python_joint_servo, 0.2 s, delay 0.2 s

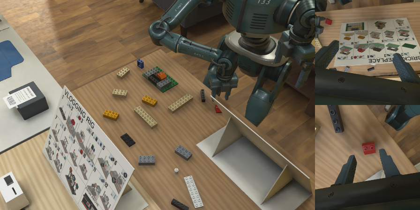R joints 66 9 -98 111 64 -89 56, 277 36 74, 0 -1 -100, -75 66 -1, 47. L joints 125 65 -92 114 117 -111 24, 351 288 420, 0 0 -100, 50 87 0, 110. Torso joints 392. Base. Camera 1229 515 1144, -51 -45 -73, -66 75 0
right.servo_j([1.153, 0.157, -1.703, 1.938, 1.115, -1.550, 0.969])
right.gripper.move(0.047)
left.servo_j([2.189, 1.133, -1.605, 1.987, 2.044, -1.931, 0.416])
left.gripper.move(0.110)
torso.move(0.392)
base.move(0.000, 0.000, 0.000)

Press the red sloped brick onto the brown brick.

right.servo_j([1.133, 0.139, -1.712, 1.905, 1.091, -1.527, 0.972])
